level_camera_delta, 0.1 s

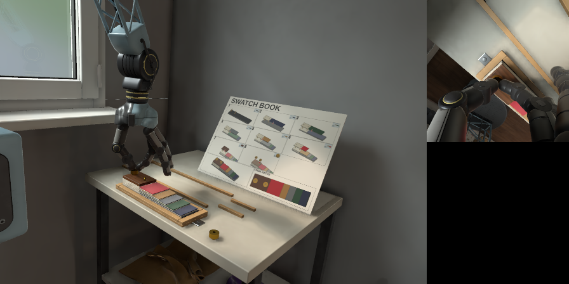R -200 280 809, -1 100 1, 100 1 2, 0, tips 0 -11 175, 30 95 176, 0 11 178, -30 95 176. Camera 1158, 2 24 97, 100 -9 0

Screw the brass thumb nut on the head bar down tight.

R498502499499557500500t500521488i500500500m500466479r500500500
